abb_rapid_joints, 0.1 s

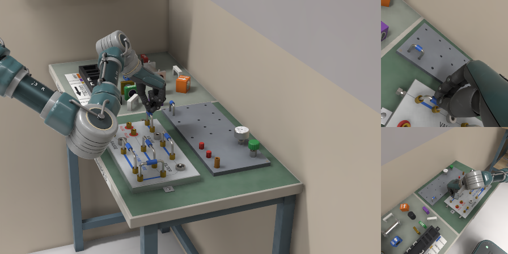R joints 52 32 -60 112 28 -92 62, 543 -43 74, 0 -1 -100, 100 -2 0, 0, tips 15 44 124, 24 51 126, 6 50 124, -10 41 62, -21 39 56. Torso joints 688. Base. Camera 8 -1581 840, 35 82 -45, 92 -38 2
MoveAbsJ [52.1,31.8,-59.8,112.1,28.4,-92.1,62.1], vmax, fine, tool0;
g_MoveTo 0.0;
Set_thumb [15.3,43.9,124.0];
Set_index [23.8,51.3,125.7];
Set_middle [6.0,50.0,124.5];
Set_ring [-9.8,40.6,62.2];
Set_little [-20.7,39.0,56.3];
Set_torso [688.1];
Set_base [0.0,0.0,0.0];

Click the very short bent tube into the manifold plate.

MoveAbsJ [51.1,31.9,-60.3,111.5,27.8,-91.1,62.2], vmax, fine, tool0;
Set_thumb [16.2,49.1,122.5];
Set_index [22.3,47.0,124.3];
Set_middle [5.6,47.0,123.7];
Set_ring [-9.9,40.6,61.0];
Set_little [-20.7,39.9,55.7];
